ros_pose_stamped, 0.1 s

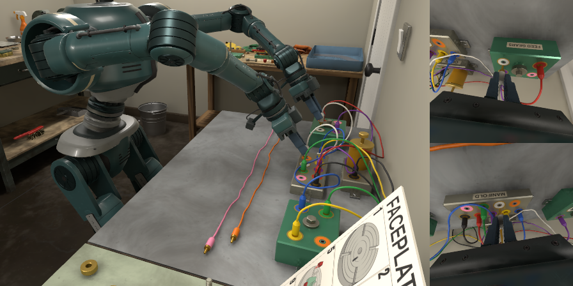R 589 26 78, 60 14 -79, -22 98 1, 10. L 609 235 102, 60 -12 -79, 20 98 1, 12. Base. Camera 657 -809 484, -33 84 -44, 93 36 0
right_pose: {position: {x: 0.5894, y: 0.0264, z: 0.0778}, orientation: {x: -0.102, y: 0.941, z: 0.040, w: 0.322}}
right_gripper: {position: 0.0103}
left_pose: {position: {x: 0.6090, y: 0.2354, z: 0.1015}, orientation: {x: 0.096, y: 0.941, z: -0.029, w: 0.323}}
left_gripper: {position: 0.0120}
base: {forward: 0.0000, left: 0.0000, turn_left: 0.000}

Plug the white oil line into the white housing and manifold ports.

right_pose: {position: {x: 0.5903, y: 0.0267, z: 0.0748}, orientation: {x: -0.102, y: 0.941, z: 0.040, w: 0.321}}
right_gripper: {position: 0.0000}
left_pose: {position: {x: 0.6086, y: 0.2364, z: 0.0985}, orientation: {x: 0.096, y: 0.941, z: -0.029, w: 0.323}}
left_gripper: {position: 0.0000}
base: {forward: 0.0002, left: 0.0000, turn_left: 0.000}
